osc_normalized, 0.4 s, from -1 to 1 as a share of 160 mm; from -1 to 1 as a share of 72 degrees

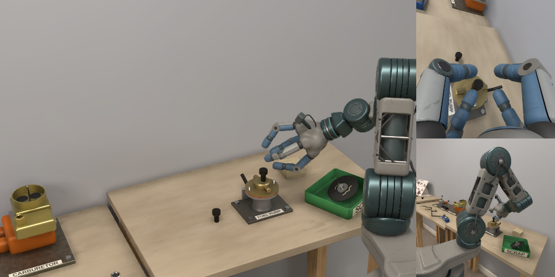R 578 -160 183, 72 48 -50, 42 -88 -23, 43, tips 0 -31 157, 32 0 157, 0 31 158, -32 0 158. Base. Camera -460 1125 1142, 62 -62 -48, -72 -69 -4

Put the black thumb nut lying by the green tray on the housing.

[0.032, 0.024, 0.022, -0.400, -0.005, 0.283, 0.45, 0.000, 0.000, 0.000, 0.000, 0.000, 0.000, 0.000, 0.000, 0.000, 0.000, 0.000, 0.000, 0.000, 0.000, 0.000]
